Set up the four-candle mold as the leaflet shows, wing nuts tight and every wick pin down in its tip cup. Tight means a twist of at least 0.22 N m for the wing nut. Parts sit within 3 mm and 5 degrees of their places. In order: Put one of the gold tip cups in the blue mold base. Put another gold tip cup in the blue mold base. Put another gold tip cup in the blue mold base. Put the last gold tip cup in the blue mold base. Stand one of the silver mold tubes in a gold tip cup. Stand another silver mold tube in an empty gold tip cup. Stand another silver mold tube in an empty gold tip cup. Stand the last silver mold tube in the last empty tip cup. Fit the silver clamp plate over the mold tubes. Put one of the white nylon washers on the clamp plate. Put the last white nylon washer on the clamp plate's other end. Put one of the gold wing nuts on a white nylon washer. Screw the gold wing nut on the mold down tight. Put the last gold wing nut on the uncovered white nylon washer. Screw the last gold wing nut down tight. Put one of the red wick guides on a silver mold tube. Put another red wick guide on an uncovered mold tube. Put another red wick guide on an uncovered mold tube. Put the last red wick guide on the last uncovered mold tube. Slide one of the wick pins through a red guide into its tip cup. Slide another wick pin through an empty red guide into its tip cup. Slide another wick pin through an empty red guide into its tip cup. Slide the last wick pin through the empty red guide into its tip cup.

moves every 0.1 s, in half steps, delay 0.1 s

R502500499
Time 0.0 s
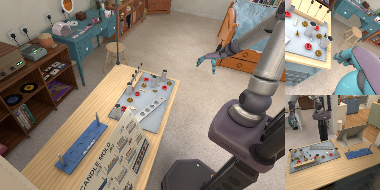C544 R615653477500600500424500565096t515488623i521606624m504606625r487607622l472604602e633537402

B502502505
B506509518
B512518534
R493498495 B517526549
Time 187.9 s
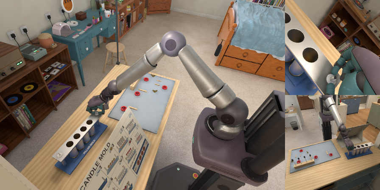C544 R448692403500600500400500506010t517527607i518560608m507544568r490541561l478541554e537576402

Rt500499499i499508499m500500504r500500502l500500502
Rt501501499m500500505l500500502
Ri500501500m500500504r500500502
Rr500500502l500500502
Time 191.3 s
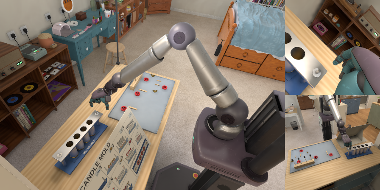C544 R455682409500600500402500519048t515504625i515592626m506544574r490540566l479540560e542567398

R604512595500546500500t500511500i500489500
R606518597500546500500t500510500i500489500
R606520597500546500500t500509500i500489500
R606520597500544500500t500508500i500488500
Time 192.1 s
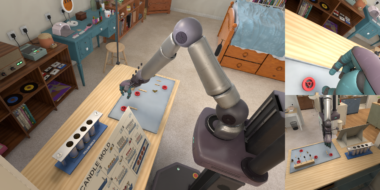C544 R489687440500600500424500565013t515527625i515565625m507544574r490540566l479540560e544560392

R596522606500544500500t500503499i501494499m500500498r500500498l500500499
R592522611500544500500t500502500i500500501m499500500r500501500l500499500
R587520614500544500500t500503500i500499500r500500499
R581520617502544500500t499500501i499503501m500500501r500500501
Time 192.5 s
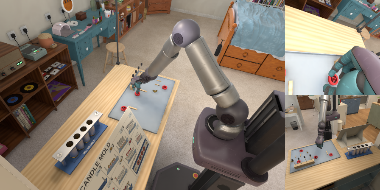C544 R504691458500600500443500582009t515529624i516563625m506543573r490540565l479539559e545563397

R576520620502544500500
R570520623502542500500
R566518625500542500500
R564518626500540500500
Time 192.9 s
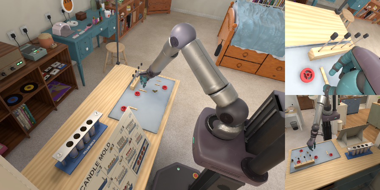C544 R516695478500600500465500594010t515529625i515565626m506543574r490540566l479539560e545569405

R562518626500542500500
R560518626502540500500
R558518626502540500500e504574554
R558518626502540500500e511580557
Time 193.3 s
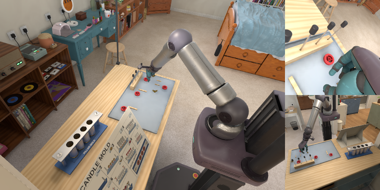C544 R527698502500600499491501600010t515529625i515565626m506543574r490540566l479539560e546582417

R561518628502542500500
R560518626502542500500
R558518624502540500500
R552516611502536500500
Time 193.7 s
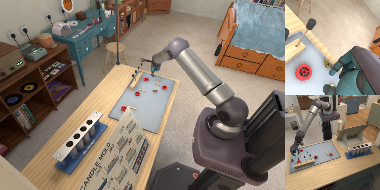C544 R536701522500600500512500599010t515529625i515565626m506543574r490540566l479539560e548593424

R543512592502530500500
R527506558502520500500
hold
hold
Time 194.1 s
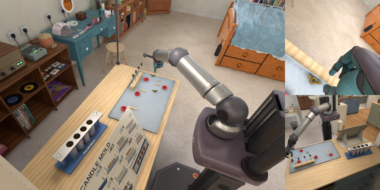C544 R543704536500600500528500596010t515529625i515565626m506543574r490540566l479539560e554609432

hold
hold
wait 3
R501498494
hold
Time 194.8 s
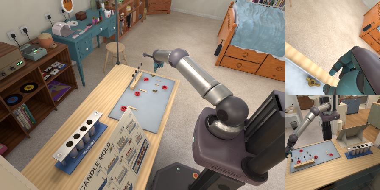C544 R543704537500600500529500596010t515529625i515565626m506543574r490540566l479539560e554611432

hold
hold
hold
R502520498
R502544498500498500500
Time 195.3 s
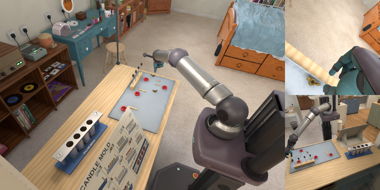C544 R543704536500600500528500596010t515529625i515565626m506543574r490540566l479539560e554611432

R502558498
R502556498
R500542498
R501532496
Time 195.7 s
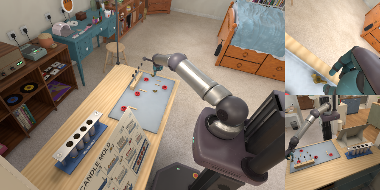C544 R543713536501600500528500596010t515529625i515565626m506543574r490540566l479539560e554617433

hold
hold
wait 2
Rt501506500i501494500
hold
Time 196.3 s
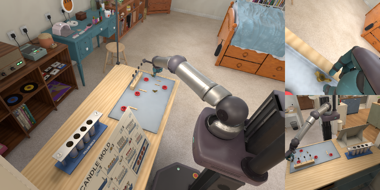C544 R543716536500600500528500596010t515529625i515565626m506543574r490540566l479539560e555621433

Rt500506500i501493500
Rt500506500i501494500
Rt500505500i500499500
Rt500506500i500499499
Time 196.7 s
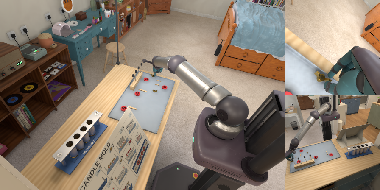C544 R543716536500600500528500596000t515536625i516559626m506544574r490540566l479539560e555621433

Ri500497499
Rt500504498i501491498m500500499r500500499l500501499
Rt501507496i502486496m500500497r500500497l501500497
Rl501501497
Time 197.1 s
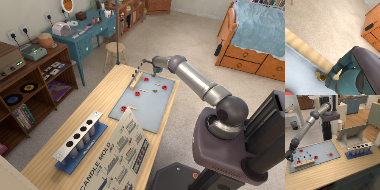C544 R543716536500600500528500596000t515541625i516559626m506544574r490540566l479539559e555621433

Rm500500497r500500497
Rm500500497r500500497l501500497
R499498494i502489496m500500497l500500498
R496498486m500500497r500500497l500500498
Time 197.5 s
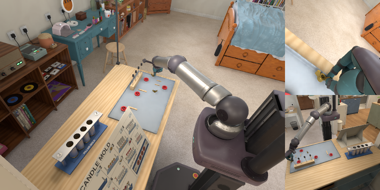C544 R543716536501600500528500596000t516542623i516557626m506544570r490540562l479540556e555621433

R493496479t500505499m500500497r500500497l500500498
R489496469
R488496465m500500497r500501498l500501498
R491498467
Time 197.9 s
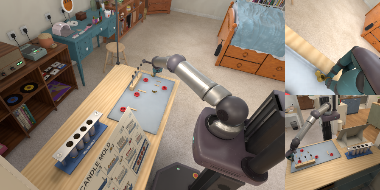C544 R542716534500600500528500596000t516542624i516556626m506544566r491540559l479539553e553618432

R493498471
R495498479t500506498i501490497m500501498r499501499l500501499
hold
hold
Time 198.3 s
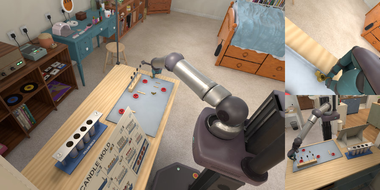C544 R540716530500600500528499596000t515542624i516556626m507544564r490541557l478541552e549615430

Rt501505498i502489496r500501499l500501499
hold
hold
Rt500503499i500495498
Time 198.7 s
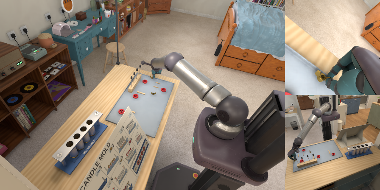C544 R540716529500600500528500596000t515542623i516557626m507545563r490542556l478542551e549615429

R502498498t500501500i500501500l500499501
Rt500498500i500503500r500499501
Rt500496500i500504500
Rt500490500i499509499m500500502r500499502l500500501
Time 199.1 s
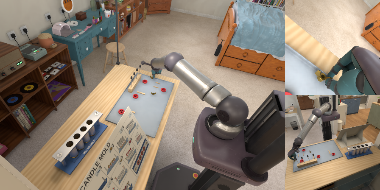C544 R540716529500600500528500596000t515541624i516558626m507545563r490542556l478541551e549615429

Rt500490501i499506500m500500504r500498503l501498503
Rm500499504r500499505l501498504
Rm500499507l501499503
Ri500499499m500500505
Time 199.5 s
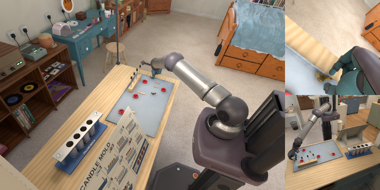C544 R540716529500600500528500596009t515531624i515566626m507544566r490540560l478540554e549615429

Rt500499500r500500502l500500502
Ri500499500m500500502r500500502
Rm499500502r500500502
Rr500500502l501500502
Rm500500502r500500502
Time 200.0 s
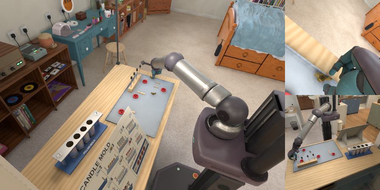C544 R540716529500600500528500596010t515530624i515565626m506544572r490540564l478539557e549615429

R502494498
R502480498l500500501
R500460498
R499444496
R501438496
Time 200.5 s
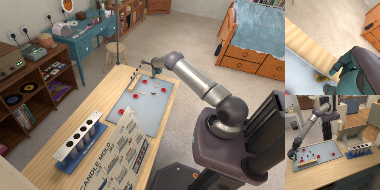C544 R540714529500600500528500596009t515530624i515565626m507544574r490540566l479539559e549613429

R502442498
R502450498
R502468498
hold
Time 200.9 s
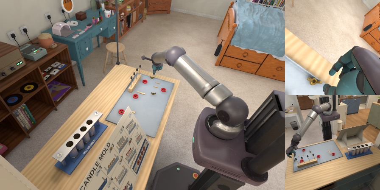C544 R540704529500600500528500596009t515530624i515565626m507544574r490540566l479539559e549605428

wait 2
R500496498
hold
R493500497502494500500t500503499i500496499
R484510499508484499500t500507498i501491498m500500498r500501498l500500498
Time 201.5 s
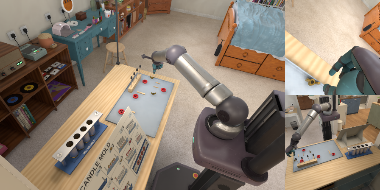C544 R540702529500600500528500596009t515530624i515565626m507544574r490540566l479539559e549604428

R474518500514476498500t500502499i500497499m499500500r500501500l501500500
R468524501518470497500t500504499i500496499m500500499r500500499l500500499
R472528500516472498500t500497501i499504501m500500502r500500502l500500501
R479536497512478498500m500500501r500500501
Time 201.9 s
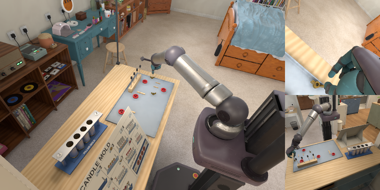C544 R536705530501600506517494598002t515534623i516559624m506544573r490541565l479539559e547605427

R488540498508486499500
R494542499
R498538498
R500530498
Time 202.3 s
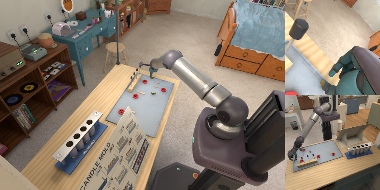C544 R533712530501599512506488599006t515531624i515562625m506544574r490540566l478539559e545612427

R502518498
hold
R502502498
hold
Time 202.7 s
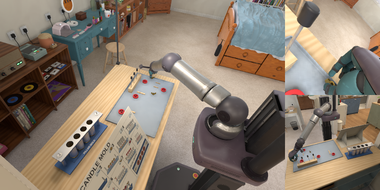C544 R533716530501599512506488599006t515531624i515562625m506544574r490540566l478539559e545614427

hold
Rt500504500i501496500
hold
Ri501495500
Rt500503500i500495500
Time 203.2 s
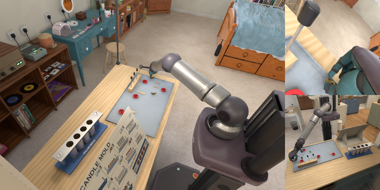C544 R533716530501599512506488599001t515534624i516559625m506544574r490540566l478539559e545614427

Rt500503500i500496500
Rt500503500i500495500
Rt500503500i501495500
Rt500499500i501497500
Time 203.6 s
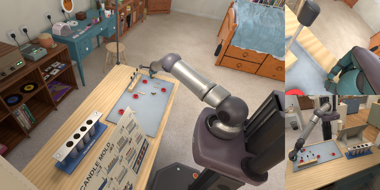C544 R533716530501599512506488599000t515537624i516555626m506544574r490540566l478539559e545614427

Rt500504499i501495498m500500499r500500499
Rt500508497i501492496m500500497r500500497l501500497
Rt501509497
Rt501510497i501493497m500500497r500500497
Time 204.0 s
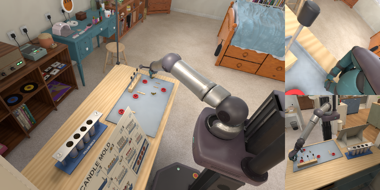C544 R533716530501599512506488599000t515537624i517552625m506544572r490540564l479539558e545614427

Ri501492498m500500497r500500497l501500498
Rt501508498m500500497l500500498
Rm500500497r500500497l500500498
Ri502491497m500500497r500500497l500500498
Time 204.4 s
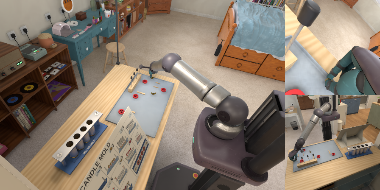C544 R533716530501599512506488599000t515539624i516553626m506544569r490540561l479539555e545614427

hold
R502494498m500500497r500501497l500501498
R502490498
R502486498t501509497m500500497
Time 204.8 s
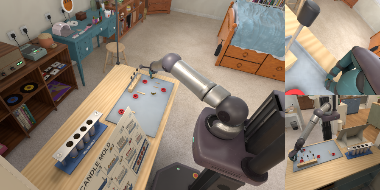C544 R534716530501599512506488599000t515538624i517552626m506544566r491540558l479540553e545614427

R502484498m500501498r499501499l500501499
hold
hold
Rr500502499l500501499
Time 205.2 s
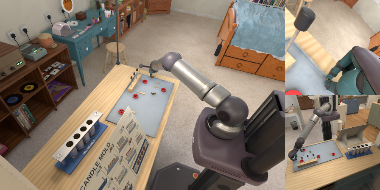C544 R534714530501599512506488599000t515538624i517552626m506545563r490542557l478541552e545613427

hold
hold
R499496478
R498496462
R497500454
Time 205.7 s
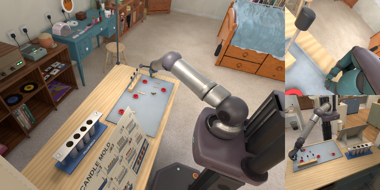C544 R533714529501599512506488599000t515538624i517552626m506545563r490543556l478542551e545612426

R498502460
R500510472
R500512486
hold
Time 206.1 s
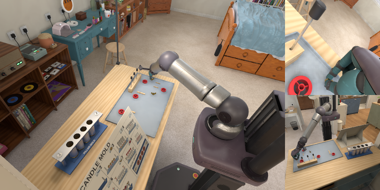C544 R533715523501599512506488599000t515538624i517552626m506545563r490543556l478542551e541610422

R502504498
Rt502509498
hold
hold
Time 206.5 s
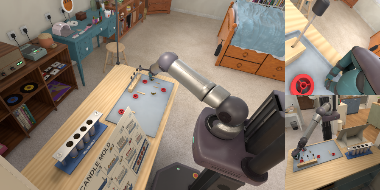C544 R533716523501599512506488599000t516538625i517552626m506545563r490543556l478542551e540611422

Rt501504498i500496498
Rt500500499i500499500
Rt500497500i500502500
Rt500496500i500504500
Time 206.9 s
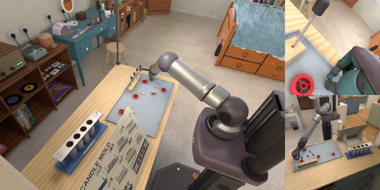C544 R533716523501599512506488599000t516537624i517554626m506545563r490543556l478542551e540611422

Rt500491500i499510499m500499503r500499502l500499501
Rt499491500i498514499m500499507r500496504l501497503
Rt499496500i498510498m500498507r500499505l500499504
Ri499503499m500500506r500499503l500499503
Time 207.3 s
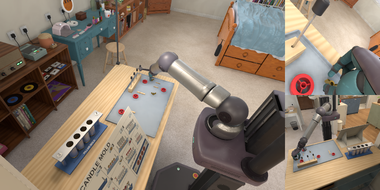C544 R533716523501599512506488599010t515528624i516563625m506544568r490541558l478540553e540611422

Rt500502500m500500505r500501505l501499506
Rm500500502
Rm500500502
Rr500500502
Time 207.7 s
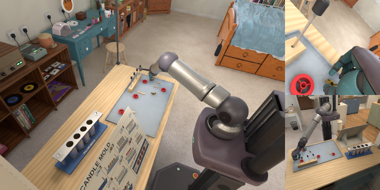C544 R533716523501599512506488599008t515530624i515564625m506543573r490541565l479539559e540611422

hold
Rm500500501r500499501
Rr500499501
hold
R502494498
R502480498
R502460498
R502446498
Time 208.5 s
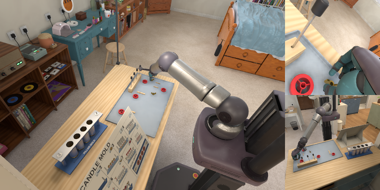C544 R533715523501599512506488599008t515530624i515564625m506543574r490540566l479539559e540610422

R500438498
R501442496
R502450498
R502466498
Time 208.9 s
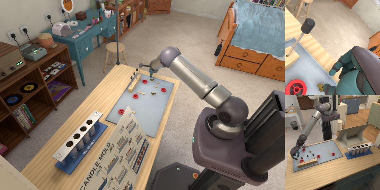C544 R533705523501599512506488599008t515530624i515564625m506543574r490540566l479539559e541600421

hold
hold
hold
hold
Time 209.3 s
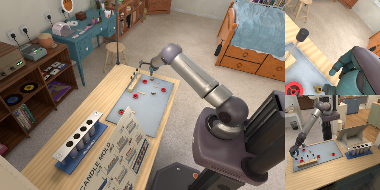C544 R533702523501599512506488599008t515530624i515564625m506543574r490540566l479539559e542599421

Rt500499500i500502501m500500501
Rt500490502i500512503m499501511
Rt500475502i502525502m498515534
Rt500465500i506534499m497544547
Rt500468497i505527497m499557538
Ri506518496m502543516
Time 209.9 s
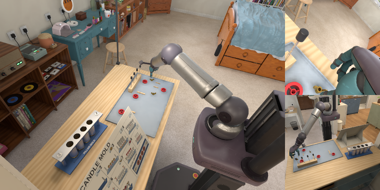C544 R533702523501599512506488599050t515508627i517588628m504557609r490540566l479539559e542599421

Ri504508498m503524502
Rm502511499
hold
hold
